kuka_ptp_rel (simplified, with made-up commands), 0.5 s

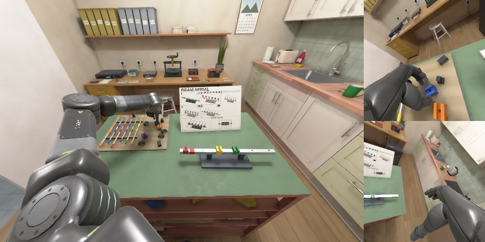R joints 130 28 -72 81 -92 109 -128, 444 -130 519, 0 0 -100, 100 0 0, 96, tips 15 -12 123, 21 106 124, 4 106 125, -13 107 122, -28 104 102. L joints 102 72 -119 77 59 -61 82, 490 618 56, 0 0 -100, -46 -89 0, 36, tips 15 -21 124, 24 -72 125, 6 -72 125, -10 -40 66, -22 -39 60. Torso joints 310. Base. Head 38 36. Camera 75 56 555, 62 50 -61, 62 -79 -2

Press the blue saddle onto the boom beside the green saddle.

L: PTP_REL {A1 -1.29, A2 -0.17, A3 -0.07, A4 0.03, A5 -0.57, A6 0.93, A7 1.17}
L: GRIP(34.4)
L: SET_thumb({thumb_x -0.1, thumb_y -2.1, thumb_z 0.0})
L: SET_index({index_x 0.0, index_y 1.1, index_z 0.0})
L: SET_middle({middle_x 0.0, middle_y 1.6, middle_z 0.0})
